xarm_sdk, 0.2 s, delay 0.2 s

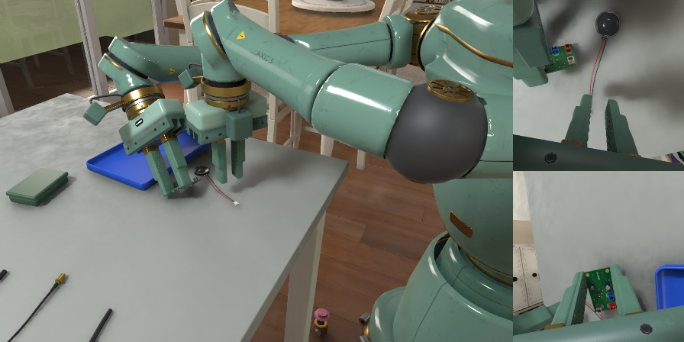R 685 -68 28, -23 64 -73, 64 -46 -61, 29. L 600 -59 43, -1 0 -100, -95 -30 1, 18. Camera 702 463 371, -23 -82 -52, -97 26 2
right.set_servo_cartesian([685.5, -68.0, 28.4, -140.2, -17.7, 39.9])
right.set_gripper_position(223)
left.set_servo_cartesian([600.1, -59.3, 42.9, 179.4, 0.1, -72.4])
left.set_gripper_position(136)

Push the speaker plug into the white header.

right.set_gripper_position(1)
left.set_servo_cartesian([600.4, -47.1, 35.7, 179.4, 0.0, -70.8])
